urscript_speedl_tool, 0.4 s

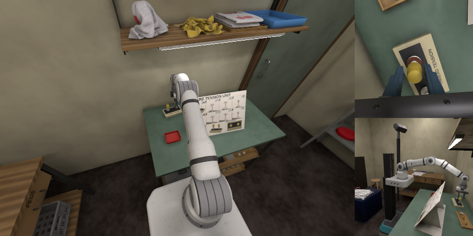R -8 720 819, 1 100 0, 13 -1 -99, 34. Base. Head -18 48. Camera 809, 0 74 67, 100 0 0

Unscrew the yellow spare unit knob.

speedl(in_tool([0.001, 0.001, 0.000, 0.00, 0.00, 2.00]), a=5)
rq_move(175)
set_base([0.000, 0.000, 0.000])
set_head([0.00, 0.00])
